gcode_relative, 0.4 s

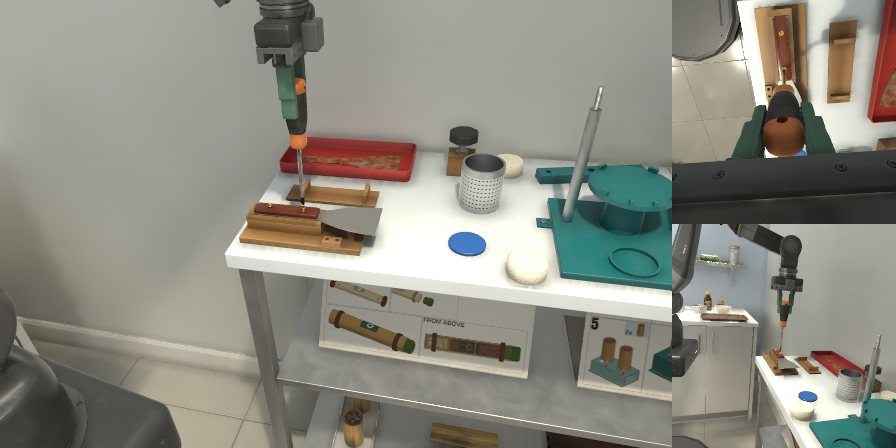R 531 -118 225, 0 0 -100, 99 16 0, 31. Base. Camera -61 -446 492, 74 34 -58, 39 -92 -5

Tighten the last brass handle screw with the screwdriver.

G91 G1 X-0.4 Y-0.2 Z-8.1 A0.0 B0.1 C-1.9 S21.4
